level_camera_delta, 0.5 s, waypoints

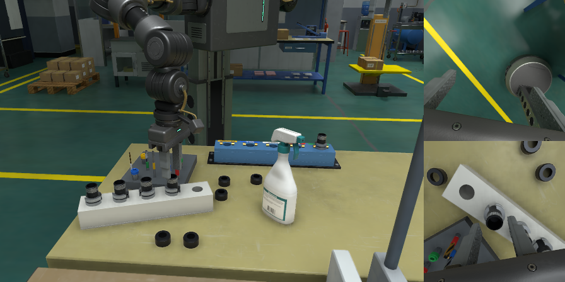R -97 384 720, 0 100 0, -43 0 -90, 40. L 690 62 1466, 0 100 0, -79 0 -61, 110. Base. Camera 503, 0 39 92, 100 0 0

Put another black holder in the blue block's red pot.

R500530500 L500499500 B500500500
